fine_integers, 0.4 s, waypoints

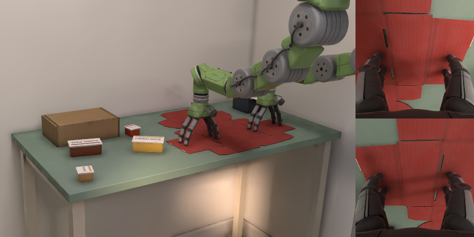R 648 -211 15, 1 0 -100, -4 100 0, 126, tips 18 -75 146, 18 74 147, -18 74 147, -18 -74 146. L 646 140 15, 0 0 -100, -3 100 0, 126, tips 18 74 146, 18 -75 146, -18 -75 146, -18 74 146. Base. Camera -756 1195 634, 79 -54 -30, -55 -83 3
64774,-21107,1484,-681,31314,36,12610,1824,-7455,14635,1842,7414,14650,-1842,7401,14657,-1842,-7438,14640,64614,14004,1473,-540,31370,-16,12610,1826,7433,14642,1842,-7466,14629,-1842,-7463,14631,-1842,7438,14639,0,0,0

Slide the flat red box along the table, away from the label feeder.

59820,-20098,1122,-392,31439,107,12610,1842,-7381,14669,1842,7362,14675,-1842,7362,14675,-1842,-7362,14675,60339,15048,1021,-278,31456,-86,12610,1842,7401,14657,1842,-7281,14732,-1842,-7408,14653,-1842,7408,14653,2,3,1
